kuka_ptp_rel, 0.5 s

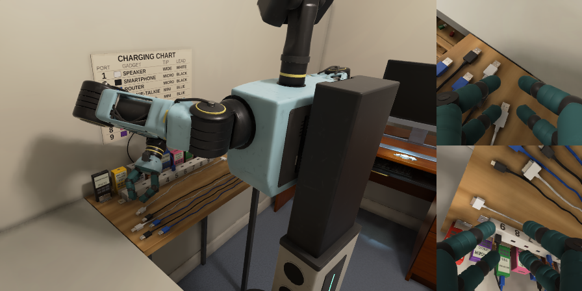R joints 104 73 -113 137 76 -58 -67, 403 -175 137, 30 28 -91, -69 73 0, 27, tips 19 -22 131, 19 22 131, -19 19 131, -19 -18 131. L joints 97 34 -126 103 95 -102 -68, 355 279 69, -37 61 -70, 73 66 18, 17, tips 18 17 131, 19 -17 131, -19 -16 131, -19 16 131. Torso joints 689. Base. Camera -322 557 579, 68 -60 -42, -65 -76 5

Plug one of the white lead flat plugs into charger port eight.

R: PTP_REL {A1 -0.10, A2 0.02, A3 -0.07, A4 -0.05, A5 -0.13, A6 0.11, A7 -0.04}
R: GRIP(27.5)
L: PTP_REL {A1 -6.22, A2 -12.81, A3 -3.29, A4 -9.16, A5 -2.43, A6 -6.94, A7 -12.44}
L: GRIP(17.5)
